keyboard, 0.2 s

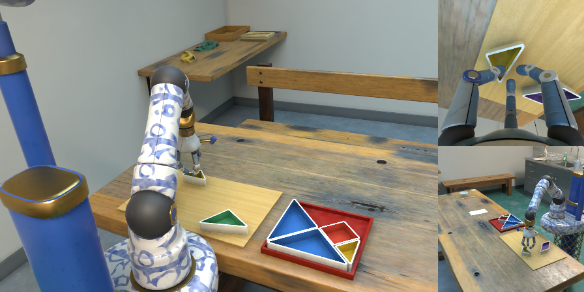R -168 717 1266, 0 100 0, -50 0 -87, 22, tips 0 -19 147, 17 10 146, -16 9 146. Base. Camera 790, -4 44 90, 100 9 0

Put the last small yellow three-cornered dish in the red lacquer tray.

> f5 s1
